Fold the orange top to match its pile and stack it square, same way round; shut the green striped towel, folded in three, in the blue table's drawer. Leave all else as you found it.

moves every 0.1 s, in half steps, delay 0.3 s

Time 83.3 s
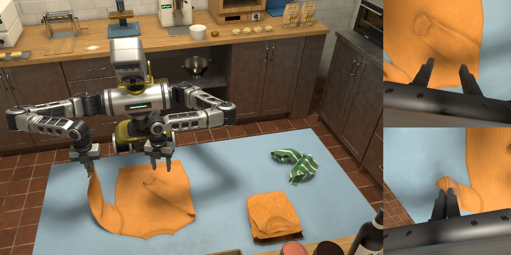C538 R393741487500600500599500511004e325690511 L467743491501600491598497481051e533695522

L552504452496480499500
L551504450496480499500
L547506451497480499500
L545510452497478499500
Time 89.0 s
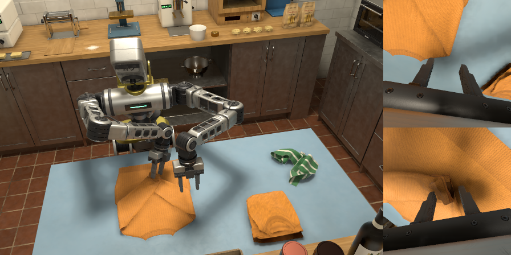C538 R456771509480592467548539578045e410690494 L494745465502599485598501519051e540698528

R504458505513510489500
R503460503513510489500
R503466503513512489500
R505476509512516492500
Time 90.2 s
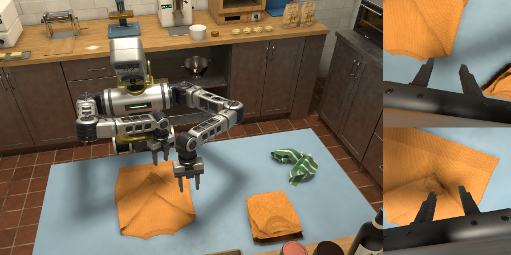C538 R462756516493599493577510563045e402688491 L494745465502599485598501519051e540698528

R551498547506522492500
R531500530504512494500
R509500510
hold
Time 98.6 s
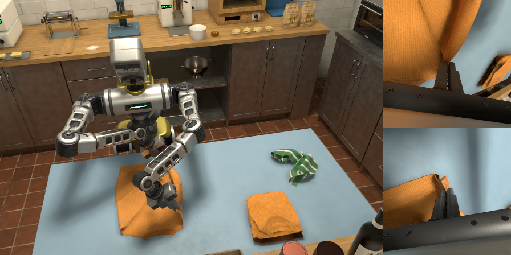C538 R466766530553584511583446516003e379702485 L481765458554584511582445516004e497705507

R489512497503500484500 L485514499501500485500
R491512497503500491500 L487514500501500489500
R496514499502500493500 L494514500502502493500
R498514501 L497514499
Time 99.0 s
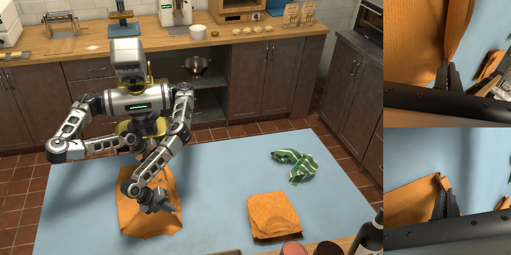C538 R463768529566574513573433515003e366711486 L477767457566574513573433514004e483709506

R500512500499500498500 L497516499501500497500
R500512500e500504500 L500514500
R500512500 L500512500
R502510499 L502510499
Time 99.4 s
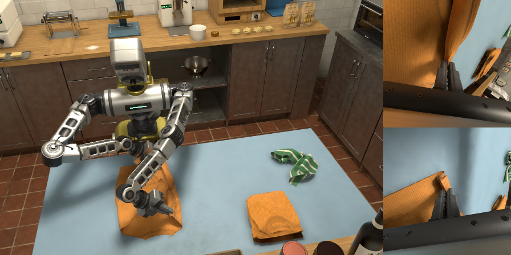C538 R461771529570570514569429513003e361716488 L475770457570570513569429513004e476713507

L500506500
L500502500
hold
hold
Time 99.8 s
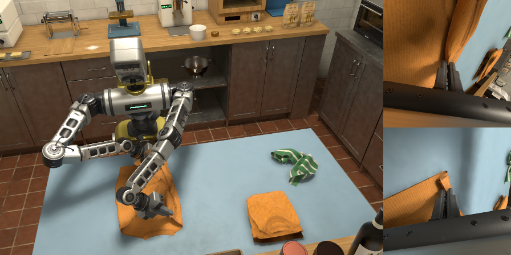C538 R461773529570570514569429514003e361718488 L475773457571569514568428513004e474715508

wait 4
R497500499 L494502500
R496500499 L487502498
R494500500 L487502498
R496500499 L489502497
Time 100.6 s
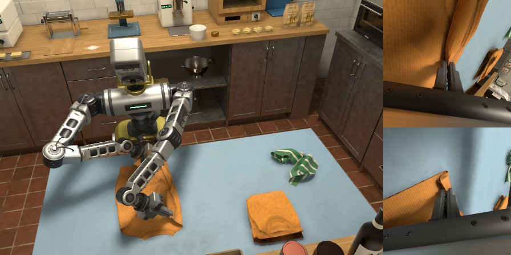C538 R461773529570570514569429514003e361718488 L475773457571569514568428513004e474715508

R497500499 L493500498
R497500499500500500510 L496500499500500500510
R500500500500500500505 L498500501500500500505
R501498502500500500503 L500498500500500500503
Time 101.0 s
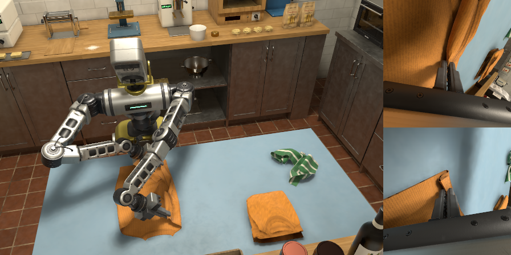C538 R460773529570570514569429514003e360717488 L473774456571569514568428513004e469717509

R503496501 L502496499
R504496501500500500514 L503494501500500500510
R502496499 L503494501
R502494499 L502494499501500502500
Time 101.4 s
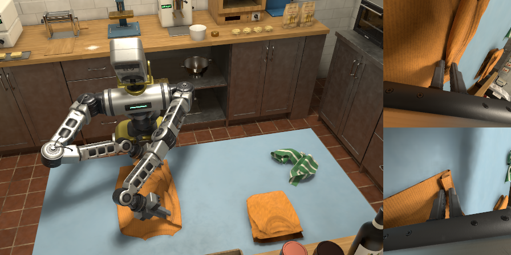C538 R460773529570570514569429514015e360717488 L472773456571569514568428513015e468718510

R497492499500500506500 L495490497498500507500
R493490498498500513504 L487490498497500511504
R487488498497500516500 L478486497498500513500
R480484498497500516500 L473484496498498513500
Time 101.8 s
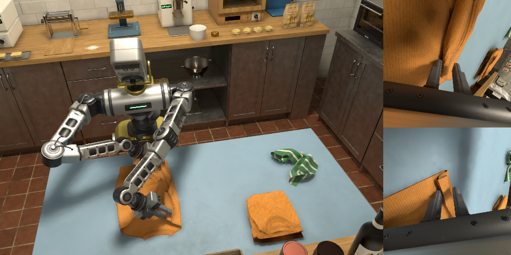C538 R461772529570570514569429514022e360717488 L473772456570570514568428513022e470716509

R478482497497500516500 L475482495498500513500
R475480493495500518503 L482480495496500514500
R470478491496500520500 L494476502496502520500
R462476487495500525500 L503472510498504526500
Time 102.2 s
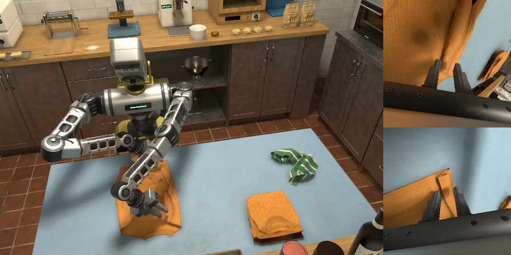C538 R457769528561579512577438515026e363708487 L468769456563577513575436515026e472712508

R453470477496500527500 L512464519497504528500
R445466472496500527503e471434522 L517458528497504528500
R441464466495500525500e464442526 L522454537497504528500
R437464461493500525500 L524456543497504528500
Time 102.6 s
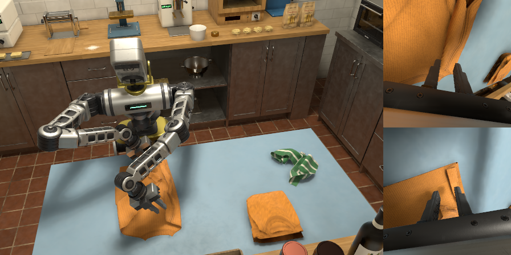C538 R450764525546588509586453517029e364695487 L467763457549586509585450514026e483705506

R438464459496500527500 L521460546497504528500
R440466458496500527504 L517464547497504528500
R447472458496500527500 L510472545498504528500
R456478460495500525500 L501480544498504526500
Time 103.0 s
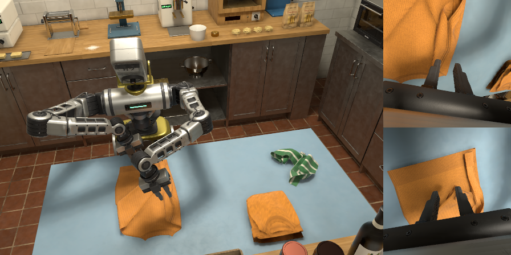C538 R436755517529596505594471519032e356683493 L471753465530595504595470513026e507696509

R466484459495500518500 L495488542499504517500
R472486459 L493494542501504508500
R476488459497502503500 L490496541501506504500
R478488459497502503500 L491496543501506502500
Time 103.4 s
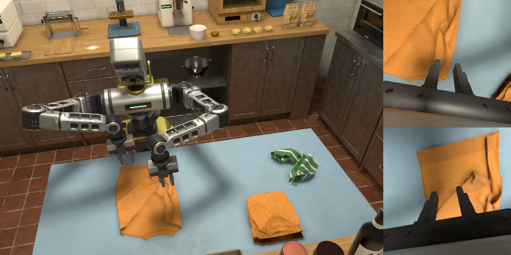C538 R426750510513599503597487519036e350679497 L473747474512599501599488511026e524694517

R480488456497500503500e485498511 L489496545501506502500
R481488454497500503500 L488496548501506504500
R482488451497500503500 L486496549501506504500
R483490449 L485498551501506504500
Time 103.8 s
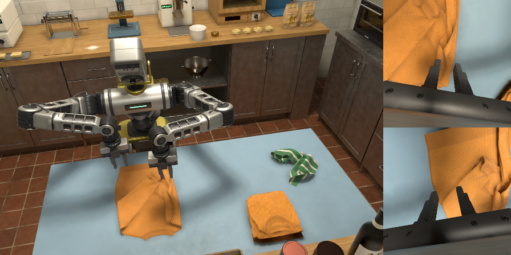C538 R420746499508600500598492519036e345679499 L471746485507600500600493506026e529694520

R487492447499500503500 L483498552501504504500
R489494447497500505500 L482498554501504504500
R491494446 L480498555501506502500
R492494444497500503500e511498494 L476498556501506502500
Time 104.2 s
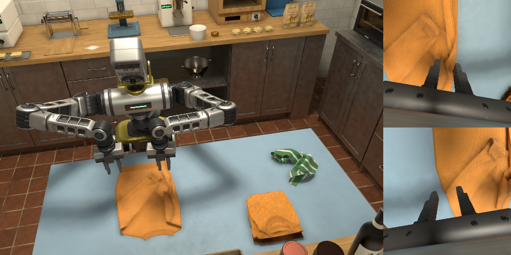C538 R417744488506600499598494519036e343680501 L467745496504600500600496501026e532694522

R496494440497500503500e517494493 L472498557501506504500
R502496441497500503500 L471500560501506504500
R504498440497500503500 L469500560499506504500
R505498444497500503500 L468500557499506504500
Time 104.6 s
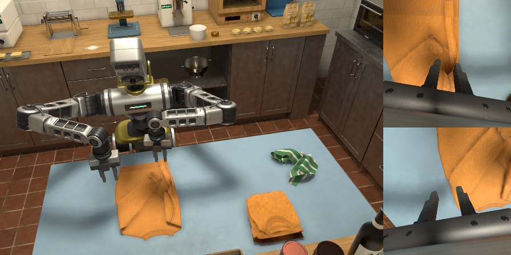C538 R415743476503600497598497519036e344680499 L462745508502600500600498497026e532693522

R504498465 L480500536
R503500489
hold
hold
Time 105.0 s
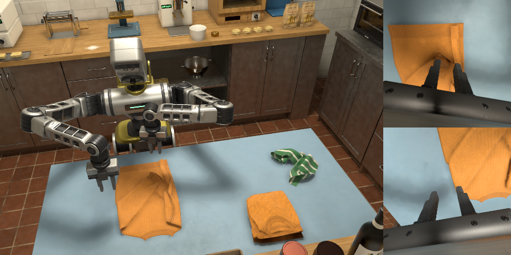C538 R416742464501600496598500519036e349681496 L456745520500600500600500493026e529692520

hold
hold
R503508495 L484502501500498500500
R506518492 L468506500500494500500
R506524487 L458510499500494500500
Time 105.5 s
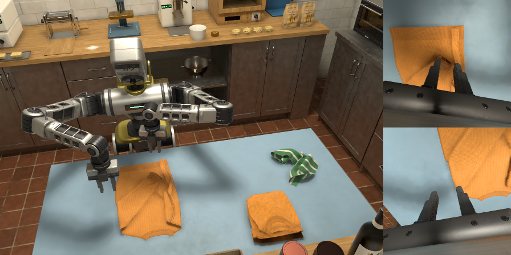C538 R416742463501600495598500519036e350681496 L456745521499600500600501493026e528692519

R508526487 L454514500500494500500
R510528484503500501500 L449516499500492500500
R510532484 L447520498500490500500
R510534484 L446526501500490500500
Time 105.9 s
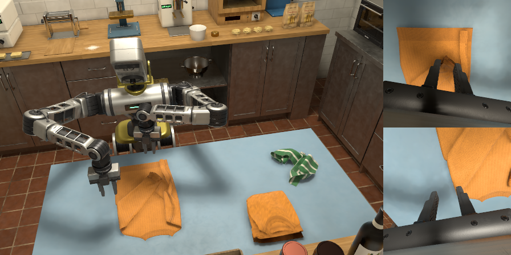C538 R417746461501600495598500519036e352682495 L448746521500600500600500497026e522692516

R511534482 L446528501500490500497e444504482
R513536481502502499500 L448530500500490500500
R513536481 L451532497500490500500
R511536482e522516489 L453534498500490500500
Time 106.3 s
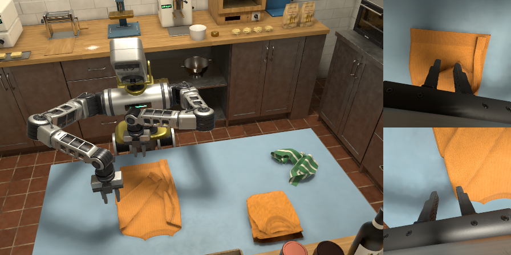C538 R419753458500600497598500519036e355686492 L437751521500600500600500504026e509693510

R511534482500500500497e524512490 L456536500500492500500
R511534482 L460540498500494500500
R512532484503500501500 L463542497499494503500
R510530484 L468542500499494503500
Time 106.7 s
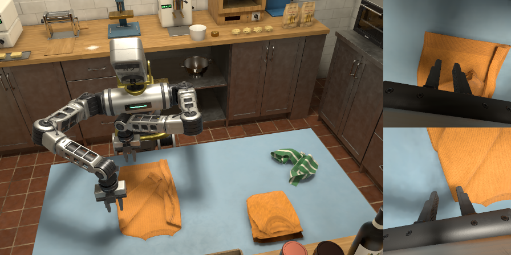C538 R422761453500600498598500518035e360690489 L426759520501600500599499512023e497696508

R508526487 L472540498500494500500
R507524489 L477536499500494500500
R505520490 L483530499
L492518501
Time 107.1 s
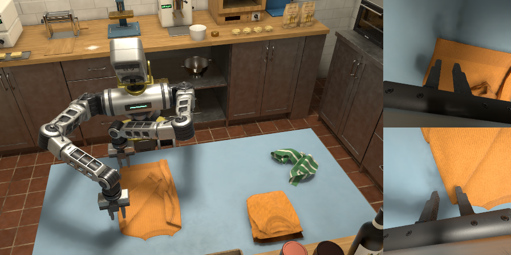C538 R424768450500600499598500518033e365694487 L418768520500600500599500516023e489701506

R501502497
L500500500
hold
hold
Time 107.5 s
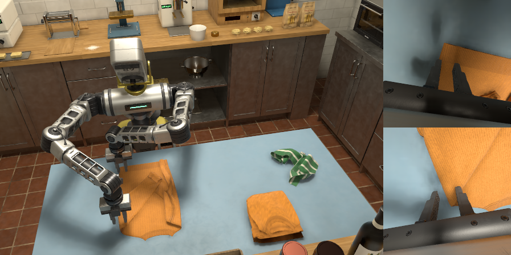C538 R425771448500600499598500518033e367697487 L415773520500600500598500519023e484704506

R500506500502500499500 L500502500500498500500
R499510498 L499504503
R501514497 L497508505
R501516497500498500500 L498510507
R499516498 L498508507
R499512496 L499506504
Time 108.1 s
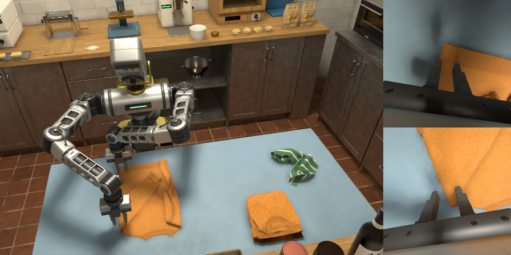C538 R425772448500600500598500518033e368698486 L415774520500600500598500519023e484705506

R501506497 L499504503
hold
hold
hold
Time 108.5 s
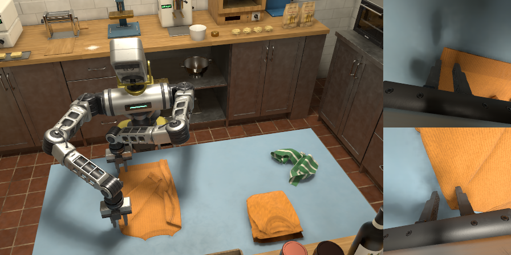C538 R425776447500600500598500519033e368699486 L415776521500600500598500519023e483705506

R498502501
R498504501 L500502500
R500504500 L500506500
R500504500 L500506500
R500506500 L500504500
L500504500
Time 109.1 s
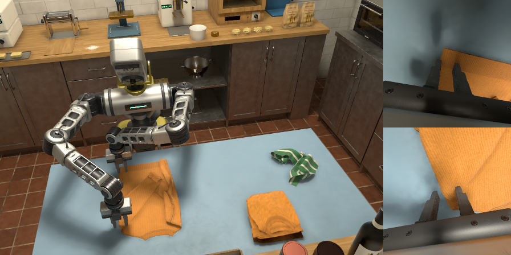C538 R426776447500600500598500519033e368700486 L414776521500600500598500519023e483706506

hold
L500506500
R500506500503500501492 L502506499501500502495
R504506501 L504504501
R507506502500500500485 L506504500500500500490
R507506502 L506506500
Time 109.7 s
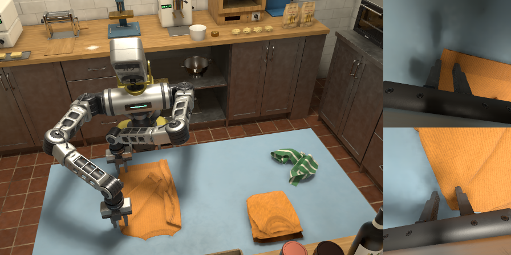C538 R426776447500600500598500519033e369700486 L414777521500600500598500519023e483706506

R507506502500500500493 L506506500500500500496
R509506503 L509506501
R509506503501500502495 L509506501500500500495
R509508503501500502495 L509506501
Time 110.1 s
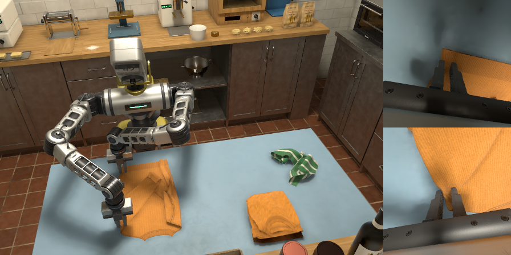C538 R427776447501600500598499519009e369700486 L415777522500600500598500519006e484706506

R507506502 L506506500
hold
R503508501
R503508501500500500490
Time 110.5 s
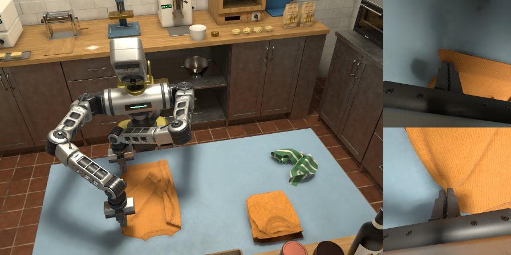C538 R429776448500600500598500519004e371700486 L416777522499600500598501519002e485706506

hold
R500506500
hold
hold
hold
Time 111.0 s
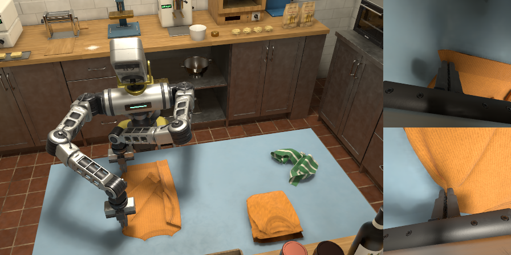C538 R429776448500600500598500519004e372700486 L416777522499600500598501519002e486706506

hold
R500498500499500504500 L504498501499500504500
R502490499499500509500 L504490501497500511500
R506482500496500514500 L504484501497500516500
R509476501497500516500 L505480503497500518500
R511474501497500518500 L507478502497500522500
R513476502498500520500 L511478503495500523500
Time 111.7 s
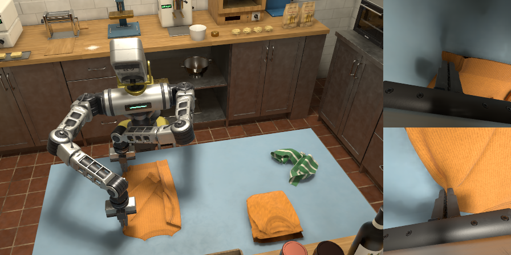C538 R429775448496600500598504519004e373699486 L417775522493600499598507519002e488706506

R517478501495500518500 L514480504497500522500
R517482501497500516500 L514484504497500522500
R516486503497500516500 L511490503497500518500
R516490503498500513500 L509492503498500513500
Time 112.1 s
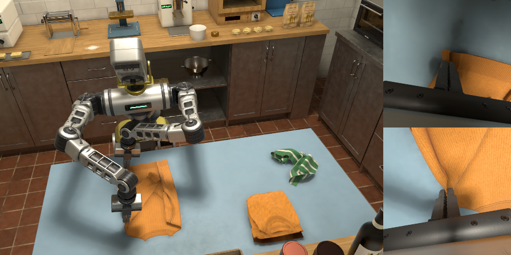C538 R432769448482598497597518519004e381696486 L419770523477597495596523519002e499705507

R509494501 L507496502499500509500
hold
hold
hold
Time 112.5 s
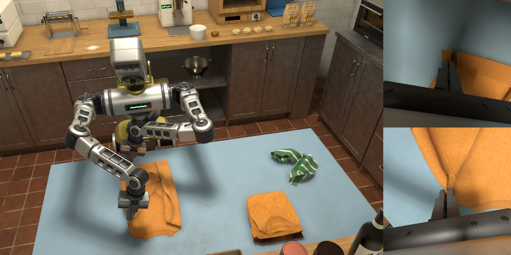C538 R435766449472596495594528518004e390695487 L422768523465594494592535518002e509706509

L500500500
hold
hold
hold
hold
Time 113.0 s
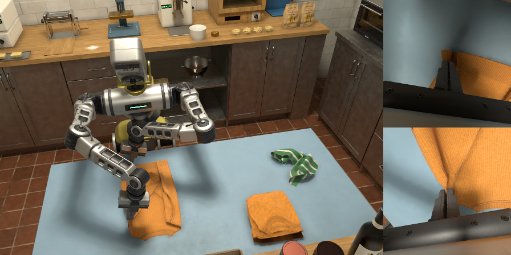C538 R435766449472596495594528518004e391695487 L422768523465593493592536518002e510707509

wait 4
R506496500499500504500 L503496501497500505500
R513492500497500509500 L507492502497500511500
R517492501497498511500 L511492503497500516500
R517492501498498513500 L512494505497500518500
R518496503496500514500 L512496505497500518500
R520498504496500514500 L516498503495500518500
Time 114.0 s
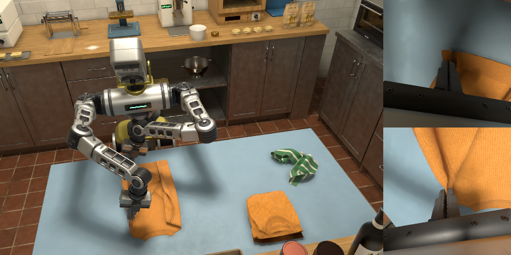C538 R437766449469595494593531518004e394695487 L422767524461592492590540518002e513707510

R520502504497500516500 L518502503496500520500
R522504503495500518500 L518504503497500522500
R521508501495500518500 L516506503497500522500
R520510504497500516500 L514508504496500520500
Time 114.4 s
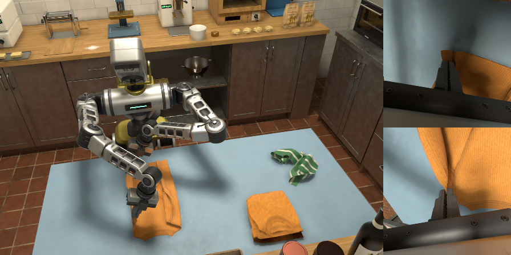C538 R440764449461592492590540518004e403696490 L425766524451586490585550517002e523712515

R518512503498500513500 L513510502497500518500
R513514502497500511500 L511512503498500513500
R511516503498498507500 L507514502497500509500
R507516502499500504500 L504514501498500507500
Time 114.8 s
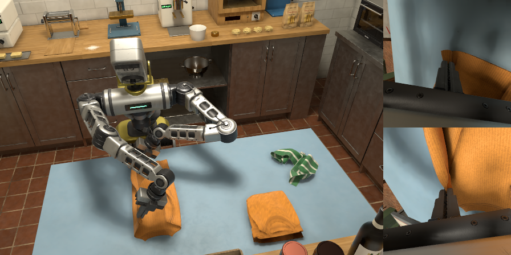C538 R445766450448585490583553516003e415702494 L429767525436576487574565515002e535719524

R502516499499500503500 L502514499
R500516500 L500512500
R500512500 L498510501
R500510500 L500510500
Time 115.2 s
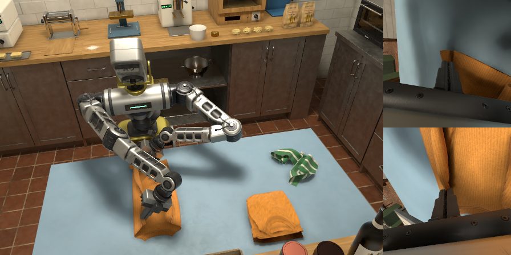C538 R448769450444582489580557516003e423708499 L430770526430570486569571513002e541723530

R500508500
hold
hold
hold
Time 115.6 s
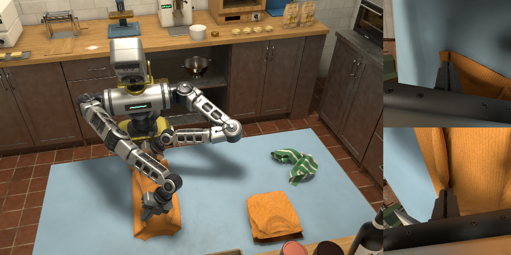C538 R448772450443581488580558516003e423710499 L431772526430570486569571513002e541725531

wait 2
L507500502501500496500
L514500504501500491500e500480494
L516498505503500489500
L516498505503500489500
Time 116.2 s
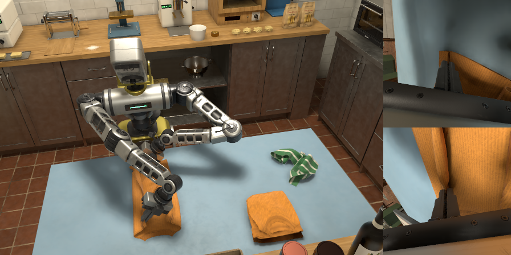C538 R448773450443581488580558516003e423711499 L431773525430570486569571514002e541725531

L514498504503502489500
L512500505503502489500
L509500503503500489500
R500500500500500500510 L507498502501500489510
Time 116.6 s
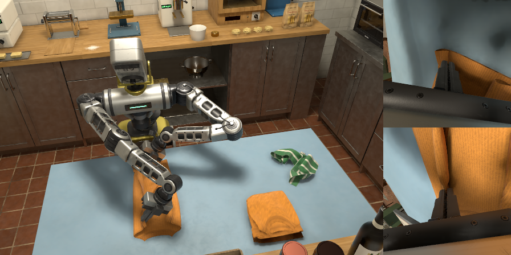C538 R448772450443581488580558516003e423711499 L434772527436576487575565515002e541721529

R500498500500500500505 L502496499500500494506
R498498501500500500503 L497496499501500497500
R498496501 L497498499501500497508
R497496499500500500510 L497498499501500497514
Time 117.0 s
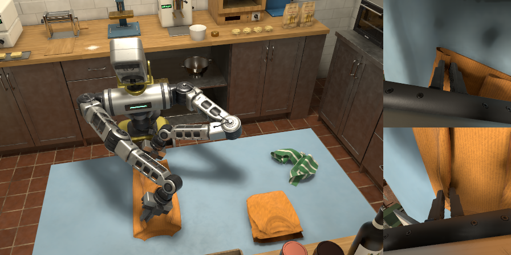C538 R448772450443581488580558516011e423711499 L436772527442581489580559515012e539717527

R498496501 L497496499
R500494500502500499500 L499494498499500498503
R502490499503500495500 L504492499500500487500
R506488500503500489504 L508490498503500478500
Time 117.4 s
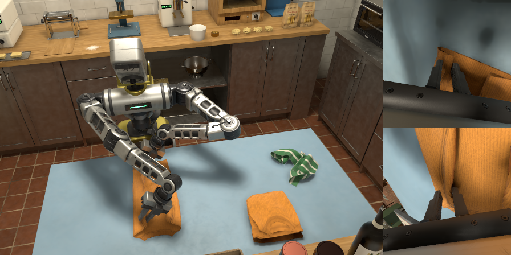C538 R447772450443581488580558516022e423710499 L436771527444582490581557515020e538716525

R507482502501502485500 L509486495505500475500
R509480503503502484500 L513480496507500475505
R509476501504500486500e477480486 L517478494506500473500
R506476500504500486504e470484486 L517476494505500475500
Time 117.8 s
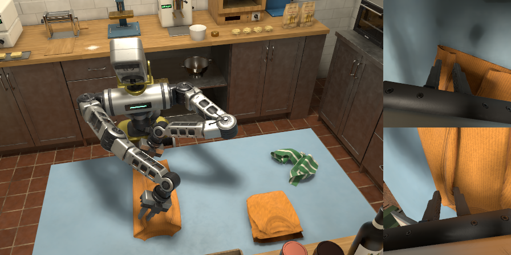C538 R448769450448585490583553517026e420707497 L437769526453588491587547516023e534712522

R503476501505496484500e459474484 L520474491501506479500
R496474501505492482500 L525474486501512483504
R485472500504492480500 L531472479501512485500
R479470500506492479503 L538470475501512485500
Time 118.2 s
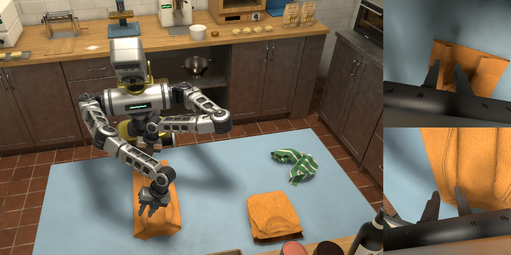C538 R450764451458590492589543518030e414702494 L440764525471595495594530517028e527702517

R473468502508492479500 L543468471501514485500
R472470503507490481500 L547468468501514483503e516470518
R470470503505490482500 L547470464501514483500e516470518
R470472505506492479503 L548474461501514485500
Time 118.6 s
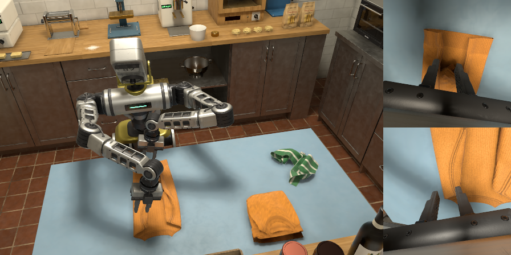C538 R447758451473596494593528525033e401694489 L448758520482598498598518508032e529695519

R474476504506492479500 L546478460501514485500
R478482505507492481500 L543482459500512485500
R481486506505490490500 L539484458499510490500
R483488506503488495503 L537488457501508496504
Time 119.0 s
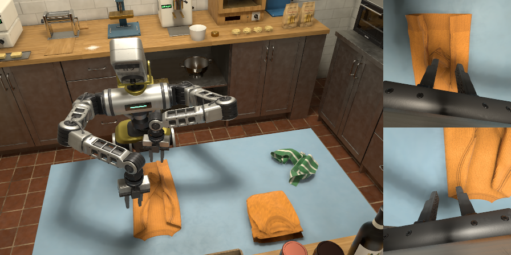C538 R440751452489599496594512533036e384690487 L459751512494600500600506497035e533689523

R485490507501488497500 L534490455500508500500
R485490507502490499500 L533490454500508500500
R485490507502490499500 L534490449499508498500
R485490507501488497503 L533492447499506498503
